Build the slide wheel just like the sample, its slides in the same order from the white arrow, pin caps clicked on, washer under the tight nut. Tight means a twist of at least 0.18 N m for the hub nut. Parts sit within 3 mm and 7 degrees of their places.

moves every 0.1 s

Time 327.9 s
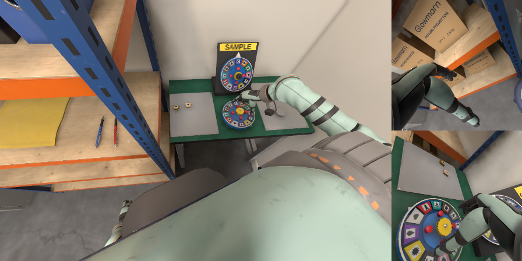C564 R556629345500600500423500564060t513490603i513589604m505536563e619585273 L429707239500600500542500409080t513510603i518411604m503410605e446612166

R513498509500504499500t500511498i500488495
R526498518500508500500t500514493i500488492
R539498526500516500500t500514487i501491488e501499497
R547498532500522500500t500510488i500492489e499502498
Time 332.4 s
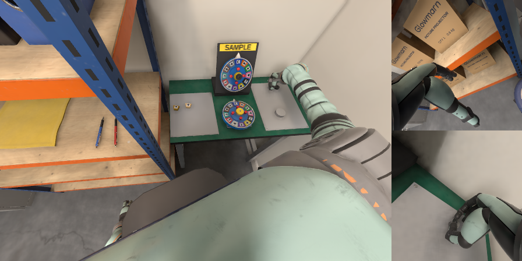C564 R608647394500600500517500599004t515526590i516549591m505537559e603590298 L429707239500600500542500409080t513510603i518411604m503410605e446612166

R498469498t500504499m500500497
R491461488i500496498e516492487
R483459477m500500498
R475473463
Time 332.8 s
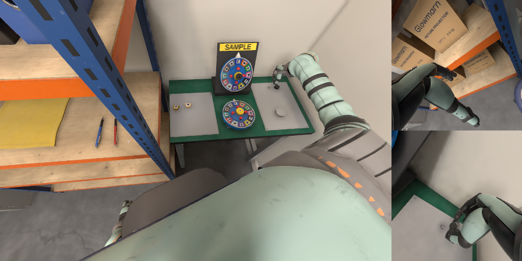C564 R605634390500600500517500599004t515526590i515548591m505537556e610586292 L429707239500600500542499409080t513510603i518411604m503410605e446612165

R466489452
R461497448
R458499450
R454500456e498513477
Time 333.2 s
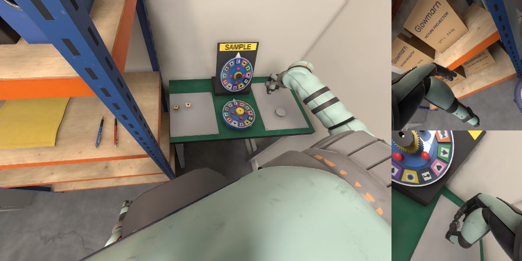C564 R588629368501600501517499599004t515526590i515548591m505537556e615588277 L429707240500600500542500409080t513510603i518411604m503410605e446612166

R449500460
R447500464
R449500467
R456503472
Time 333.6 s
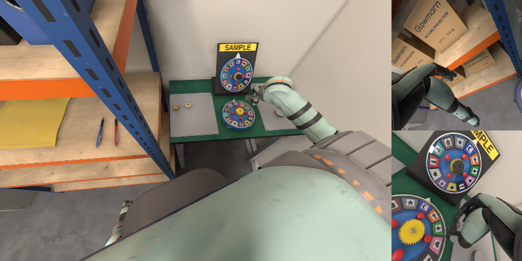C563 R566629352501600501517499599003t515526590i515547591m505537556e611596273 L429707240500600500542500409080t513510603i518411604m503410605e446612166

R464507478
R478512486
R490514494
R496509498
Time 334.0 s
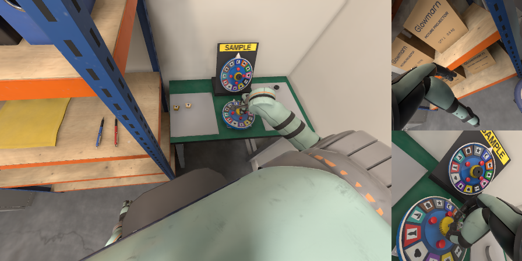C563 R556635346501600500517500599003t515526590i515547591m505537556e606602272 L429707240500600500542500409080t513510603i518411604m503410605e446612166

hold
hold
hold
hold
R499500501
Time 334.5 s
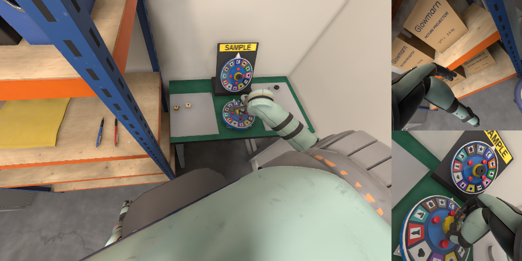C563 R556636346500600500517500599003t515526590i515547591m505537556e606603272 L429707240500600500542500409080t513510603i518411604m503410605e446612166

R499502501
R500504500
R500503499
hold
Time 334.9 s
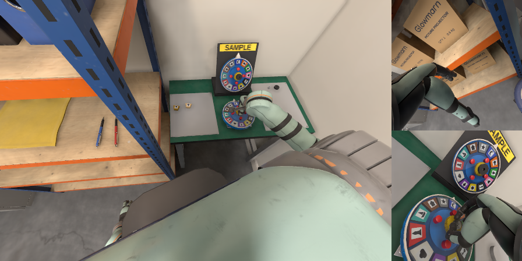C563 R556637346500600500517500599003t515526590i516547591m505537556e605603272 L429707240500600500542500409080t513510603i518411604m503410605e446612166

hold
hold
R500499500t500502499i500499500
R500500500t500501500i500499500
Rt500499500i500501500
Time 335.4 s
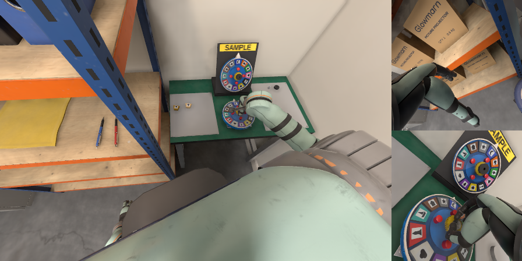C563 R556638346500600500517500599004t515526591i515547591m505537556e605603271 L429707240500600500542500409080t513510603i518411604m503410605e446612166

R500498500t500498500i500502500
R500491500t500497500i500503500
R499483499t500496500i500503500
R499480499t499492500i499510500m500500503
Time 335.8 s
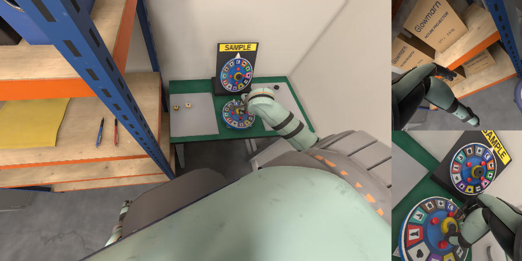C563 R555633346500600500517500599009t515522590i515551591m505537556e605603272 L429707240500600500542500409080t513510603i518411604m503410605e446612166

R499482500t498488501i498515500m500500504
R500489500t498491501m500500505
Rt499496500m500500504
Ri499503500
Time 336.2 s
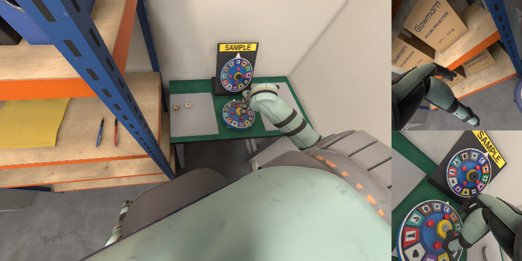C563 R556630346500600500517500599025t513513591i514565591m505536561e605602273 L429707240500600500542500409080t513510603i518411604m503410605e446612166

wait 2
Rt500498503i500503505m500500504
Rt501493509i501510511m499504519
Rt502484512i503518512m499523537
Rt499480509i504519507m500544537
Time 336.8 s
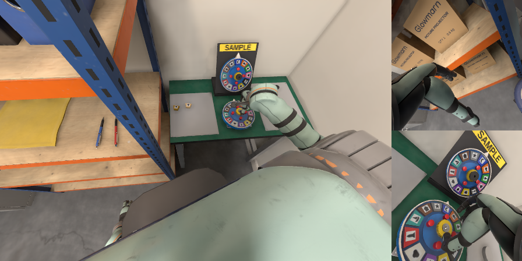C563 R556630346500600500517500599040t514506599i514577602m504540582e605602273 L429707240500600500542500409080t513510603i518411604m503410605e446612166

Rt500484504i505510503m501545523
Rt499492501i504502501m501533507
Rt499497500i503502500m501517501
Rt499499500
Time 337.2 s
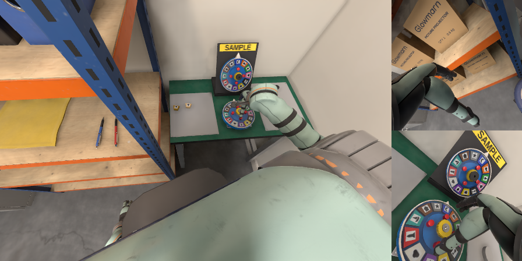C563 R556630346500600500517500599081t513490604i519587605m505587605e605602273 L429707240500600500542500409080t513510603i518411604m503410605e446612166

hold
R502498501t500503501i500495501m500497500
R512498508t500509501i500489501m500491500
R525498516501498500500t500512501i500488501m500489500
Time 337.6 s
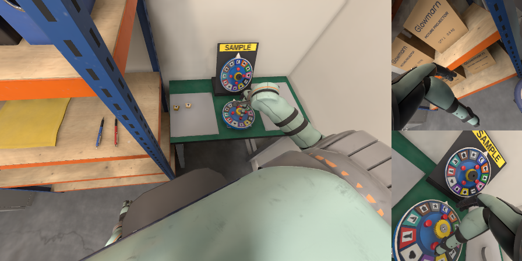C563 R558630347500600500517500599079t513493604i520584605m505586606e607601274 L429707240500600500542500409080t513510603i518411604m503410605e446612166

R538498523501496500500t500512500i500488500m500489500
R545498528500496500500t500510500i500489500m500489500
R548498530500495500500t500511500i500489500m500488500
R549498531501494500500t500513500i500489500m500488500
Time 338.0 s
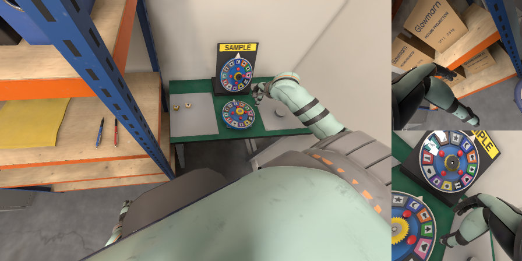C563 R577630359500600499510501600051t513507605i520569606m505572606e615591274 L429707240500600500542500409080t513510603i518411604m503410605e446612166

R547498533501495500500i500495500m500493500
R545498534501495499500t500503500i500496500m500494500
R544498537501495499500t500499500m500499500
R543498539500495500500t500503499i500496499m500497499
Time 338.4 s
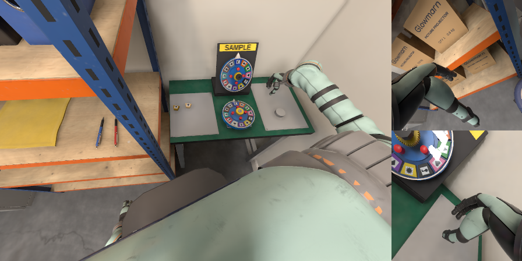C563 R598629375500600500501500600035t513515605i520562606m505563606e617584281 L429707240500600500542500409080t513510603i518411604m503410605e446612166

R542499538500495500500t500502500i500499500
R540500537501495499500t500503500i500498500m500497500
R533508531501495499500t499500500i500501500m500499500
R523518522501496499500
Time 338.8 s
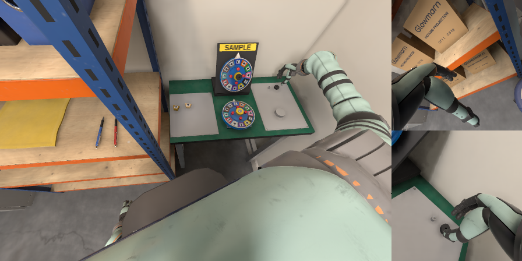C563 R615631390499600500493500600031t513517605i520561605m505561605e611581295 L429707240500600500542500409080t513510603i518411604m503410605e446612166

R511523511t500499500m500501500
R502522503501499499500
R499513499500499499500
R499503499
